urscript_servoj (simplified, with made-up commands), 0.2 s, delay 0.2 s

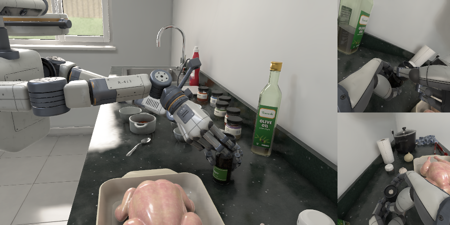R joints 95 -1 -92 41 40 -70 136, 719 -42 110, 69 28 -66, 37 -93 0, 53, tips 15 12 124, 24 80 125, 6 81 125, -10 40 62, -22 40 56. L joints 76 8 -75 35 104 -13 44, 723 -37 56, 30 -90 -33, -95 -32 0, 39, tips 15 -19 124, 21 -72 126, 4 -73 126, -12 -72 122, -28 -67 109. Torso joints 487. Camera 731 -617 388, -25 91 -35, 96 27 3
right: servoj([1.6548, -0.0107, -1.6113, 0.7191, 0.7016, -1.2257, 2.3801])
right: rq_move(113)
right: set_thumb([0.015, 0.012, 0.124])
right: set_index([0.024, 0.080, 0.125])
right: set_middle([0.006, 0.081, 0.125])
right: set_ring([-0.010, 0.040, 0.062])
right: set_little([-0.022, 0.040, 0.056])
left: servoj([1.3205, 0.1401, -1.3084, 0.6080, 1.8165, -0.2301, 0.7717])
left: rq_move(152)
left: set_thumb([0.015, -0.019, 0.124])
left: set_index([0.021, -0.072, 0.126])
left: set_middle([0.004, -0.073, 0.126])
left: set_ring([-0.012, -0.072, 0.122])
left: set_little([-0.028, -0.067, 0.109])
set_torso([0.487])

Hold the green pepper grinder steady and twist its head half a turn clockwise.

right: servoj([1.6540, 0.0106, -1.6081, 0.7422, 0.7049, -1.2066, 2.3645])
right: rq_move(119)
right: set_thumb([0.015, 0.014, 0.124])
right: set_middle([0.006, 0.080, 0.125])
right: set_ring([-0.010, 0.041, 0.065])
right: set_little([-0.022, 0.040, 0.059])
left: servoj([1.3201, 0.1391, -1.3072, 0.6064, 1.8171, -0.2301, 0.7707])
left: rq_move(191)
left: set_thumb([0.015, -0.052, 0.114])
left: set_index([0.020, -0.054, 0.121])
left: set_middle([0.004, -0.060, 0.122])
left: set_ring([-0.012, -0.067, 0.121])
left: set_little([-0.027, -0.068, 0.109])
